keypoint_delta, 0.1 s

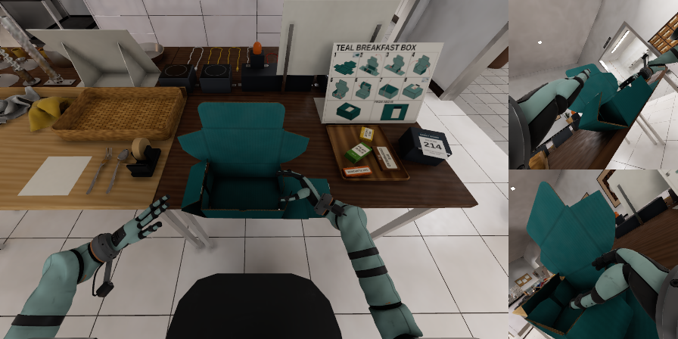R 78 481 276, -100 4 -1, -1 -9 100, 72, tips 16 -2 105, 18 82 106, 5 82 106. L -231 484 162, 69 60 40, -42 79 -45, 25, tips 47 -87 63, 22 -121 81, 4 -129 86. Base. Head 0 47. Camera 1350, 0 82 57, 100 0 0

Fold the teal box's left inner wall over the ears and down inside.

R500502500499499496499498505t497498500i500499500m499500500 L490508501499483531493485521t500500501i500500501
